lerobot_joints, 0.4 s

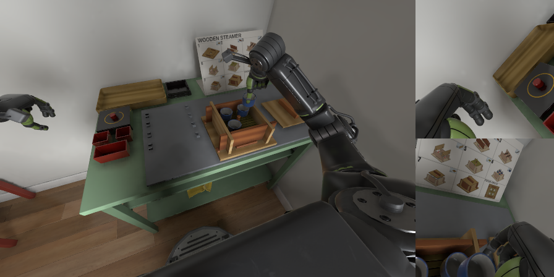R joints 57 48 -32 110 35 -115 62, 507 -343 185, 1 -1 -100, 79 -62 2, 31, tips 15 15 124, 15 77 125, 6 45 63, -10 43 56, -22 42 51. L joints 47 53 -22 100 48 -71 10, 592 359 194, 32 8 -94, -93 19 -30, 32, tips 15 -23 125, 24 -71 125, 6 -70 125, -10 -40 66, -22 -39 60. Torso joints 377. Base. Head -19 51. Camera 95 -25 520, 60 -21 -77, -33 -94 0
{"right_j1.pos": 56.8, "right_j2.pos": 47.9, "right_j3.pos": -31.5, "right_j4.pos": 110.0, "right_j5.pos": 34.9, "right_j6.pos": -115.2, "right_j7.pos": 62.0, "right_grip.pos": 32, "right_thumb_x.pos": 14.9, "right_thumb_y.pos": 15.2, "right_thumb_z.pos": 124.3, "right_index_x.pos": 14.6, "right_index_y.pos": 76.6, "right_index_z.pos": 125.3, "right_middle_x.pos": 6.2, "right_middle_y.pos": 45.1, "right_middle_z.pos": 62.6, "right_ring_x.pos": -10.0, "right_ring_y.pos": 42.9, "right_ring_z.pos": 55.8, "right_little_x.pos": -21.7, "right_little_y.pos": 42.0, "right_little_z.pos": 50.7, "left_j1.pos": 47.5, "left_j2.pos": 52.8, "left_j3.pos": -21.8, "left_j4.pos": 100.1, "left_j5.pos": 48.4, "left_j6.pos": -71.0, "left_j7.pos": 9.8, "left_grip.pos": 33, "left_thumb_x.pos": 14.6, "left_thumb_y.pos": -23.4, "left_thumb_z.pos": 124.7, "left_index_x.pos": 23.7, "left_index_y.pos": -70.5, "left_index_z.pos": 125.4, "left_middle_x.pos": 5.8, "left_middle_y.pos": -70.2, "left_middle_z.pos": 124.7, "left_ring_x.pos": -10.0, "left_ring_y.pos": -40.2, "left_ring_z.pos": 65.7, "left_little_x.pos": -21.5, "left_little_y.pos": -38.7, "left_little_z.pos": 59.9, "t1.pos": 376.8, "forward.pos": 0.0, "left.pos": 0.0, "turn_left.pos": 0.0, "pan.pos": -19.2, "tilt.pos": 50.6}

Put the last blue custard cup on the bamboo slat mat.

{"right_j1.pos": 62.4, "right_j2.pos": 60.6, "right_j3.pos": -45.5, "right_j4.pos": 121.6, "right_j5.pos": 47.9, "right_j6.pos": -115.1, "right_j7.pos": 82.6, "right_grip.pos": 16, "right_thumb_x.pos": 15.9, "right_thumb_y.pos": 33.7, "right_thumb_z.pos": 121.4, "right_index_x.pos": 16.7, "right_index_y.pos": 58.6, "right_index_z.pos": 122.3, "right_middle_x.pos": 6.2, "right_middle_y.pos": 44.8, "right_middle_z.pos": 63.2, "right_ring_x.pos": -9.9, "right_ring_y.pos": 42.6, "right_ring_z.pos": 55.8, "right_little_x.pos": -21.0, "right_little_y.pos": 41.1, "right_little_z.pos": 51.4, "left_j1.pos": 47.7, "left_j2.pos": 52.7, "left_j3.pos": -21.9, "left_j4.pos": 99.9, "left_j5.pos": 48.3, "left_j6.pos": -71.0, "left_j7.pos": 9.7, "left_grip.pos": 34, "left_thumb_x.pos": 14.6, "left_thumb_y.pos": -23.5, "left_thumb_z.pos": 124.7, "left_index_x.pos": 23.6, "left_index_y.pos": -71.0, "left_index_z.pos": 125.1, "left_middle_x.pos": 5.8, "left_middle_y.pos": -70.8, "left_middle_z.pos": 124.8, "left_ring_x.pos": -10.0, "left_ring_y.pos": -40.3, "left_ring_z.pos": 65.3, "left_little_x.pos": -21.1, "left_little_y.pos": -39.2, "left_little_z.pos": 59.5, "t1.pos": 376.0, "forward.pos": 0.1, "left.pos": -0.2, "turn_left.pos": 0.0, "pan.pos": -19.1, "tilt.pos": 50.5}
